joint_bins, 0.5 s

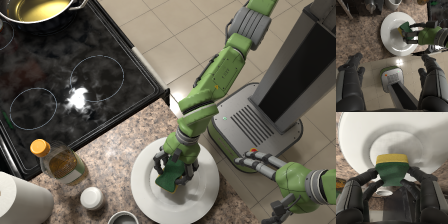R joints -23 29 25 50 153 92 61, 686 66 71, 41 19 -89, -42 91 0, 44, tips 18 -29 147, 18 31 147, -18 28 147, -18 -28 147. L joints 16 0 76 50 143 151 -163, 572 236 228, 27 -35 -90, -18 -93 31, 126, tips 18 74 147, 18 -74 147, -18 -74 147, -18 74 147. Torso joints 802. Camera 798 197 877, -24 -33 -91, -81 58 0

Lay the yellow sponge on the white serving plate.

124 132 123 124 129 121 134 58 128 128 128 128 128 128 128 128 128 128 128 128 128 128 128 128 128 128 128 255 128 128 128 128 128 128 128 128 128 128 128 128 128
